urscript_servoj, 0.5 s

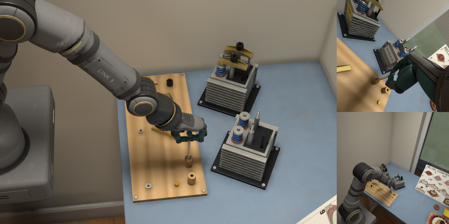R joints 11 21 8 125 -8 -3 3, 493 -8 98, 0 0 -100, 100 0 0, 0, tips 15 30 90, 16 45 92, 6 36 56. Torso joints 579. Base. Camera 355 -720 1071, 8 64 -77, 99 -12 0
servoj([0.1923, 0.3644, 0.1338, 2.1833, -0.1317, -0.0512, 0.0510])
rq_move(255)
set_thumb([0.015, 0.030, 0.090])
set_index([0.016, 0.045, 0.092])
set_middle([0.006, 0.036, 0.056])
set_torso([0.579])
set_base([0.000, 0.000, 0.0000])

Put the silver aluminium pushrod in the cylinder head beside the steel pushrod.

servoj([0.2683, 0.2834, 0.2133, 2.1797, -0.1364, 0.0377, 0.0519])
set_thumb([0.016, 0.034, 0.088])
set_index([0.016, 0.041, 0.089])
set_middle([0.006, 0.037, 0.053])
